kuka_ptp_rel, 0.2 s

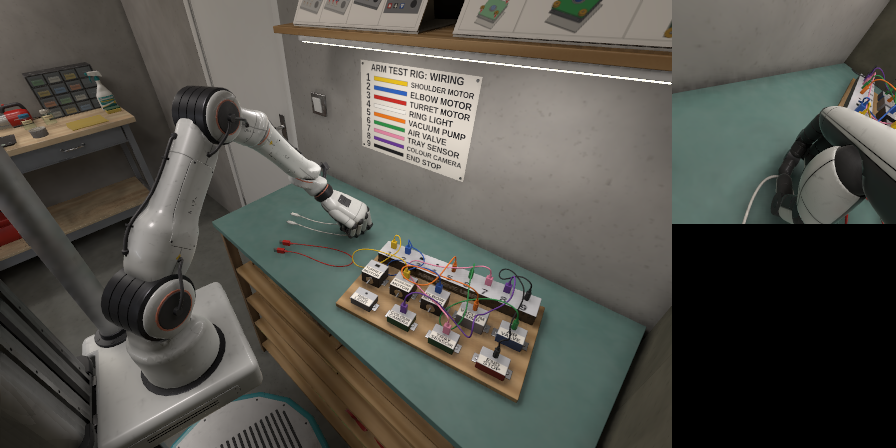R joints -33 40 99 -70 53 118, 658 239 1, 13 10 -99, 60 -80 -1, 0, tips 24 58 155, 27 74 157, 9 64 89, -14 61 79, -31 60 72. Torso joints 579. Base. Camera 162 -526 731, 39 70 -60, 85 -53 -7

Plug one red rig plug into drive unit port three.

GRIP(0.2)
SET_thumb({thumb_x -2.2, thumb_y -15.5, thumb_z 7.4})
SET_index({index_x -3.4, index_y 16.3, index_z 6.8})
SET_middle({middle_x 0.0, middle_y -1.7, middle_z 6.0})
SET_ring({ring_x 0.7, ring_y -0.8, ring_z 3.8})
SET_little({little_x 0.7, little_y -1.6, little_z 4.6})
